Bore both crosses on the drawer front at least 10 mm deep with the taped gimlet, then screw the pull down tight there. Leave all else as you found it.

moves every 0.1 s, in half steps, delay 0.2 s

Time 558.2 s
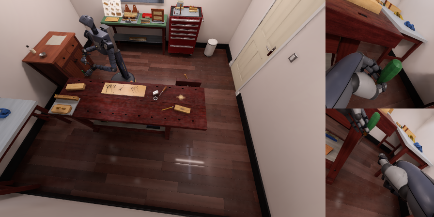C564 R161855641493597475474474407000t554600578i523547556m505545553r488542547l471544550e221824734 L177847586411542515514495599013t515465624i521437626m503436625r488443622l472441609e302831593

L502444497500492500500
L502420497501490498500e481494492
L503406495503488499500e473492489
L503398495502486501500e466492494
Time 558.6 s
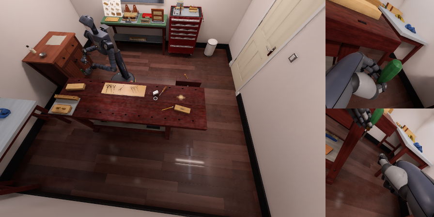C564 R161855641493597475474474407000t554600578i523547556m505545553r488542547l471544550e221824734 L177839585410542512510495599013t515465624i521437626m503436625r488443622l472441609e301831593

L505398496502486501500e458494498
L505398493503486499500e451490498
L505400489501486498500m501509496e445486499
L507402483500486500500e446482494
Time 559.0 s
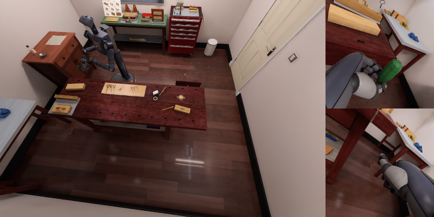C564 R161855641493597475474474407000t554600578i523547556m505545553r488542547l471544550e221824734 L178818584409542503501493600013t515465624i521437626m503436625r488443622l472441609e294830592

L511406473500486500500e447480488
L517412461500486500500e454476483
L519420450500484500500e460474477
L520430439500484500500e468472473
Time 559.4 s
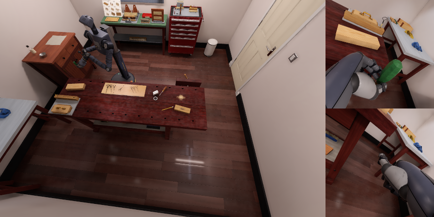C564 R161855641493597475474474407000t554600578i523547556m505545553r488542547l471544550e221824734 L180797579410543494490492599013t515465624i521437626m504437625r488443622l472441609e283826590

L518442430500486500500e480474469
L518460420499486502500e495478468
L518476413499486502500e509480462
L517488408500488500500e524470439
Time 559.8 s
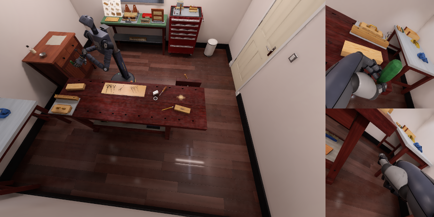C564 R161855641493597475474474407000t554600578i523547556m505545553r488542547l471544550e221824734 L184783565411543484479492598013t515465624i521437626m504437625r488443622l472441609e276820585

L518496403500488500500e542454417
L518500399500488500500e545454424
L517500400500488500500e534468450
L516498402500488500500e522480471
